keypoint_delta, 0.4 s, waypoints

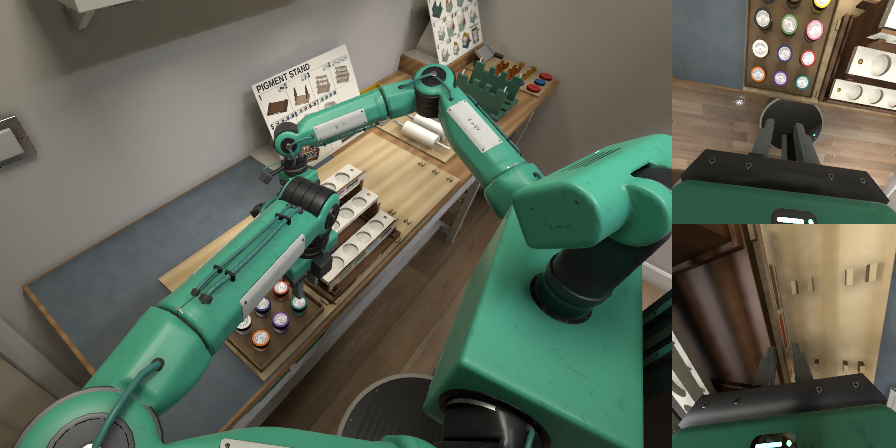R -19 786 768, 26 95 -20, -73 33 60, 23. L -8 614 401, 0 100 0, 64 0 77, 30. Camera 832, 6 74 67, 100 -8 0

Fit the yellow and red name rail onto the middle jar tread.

R500503500483506514516492487 L500500500500500500500500500
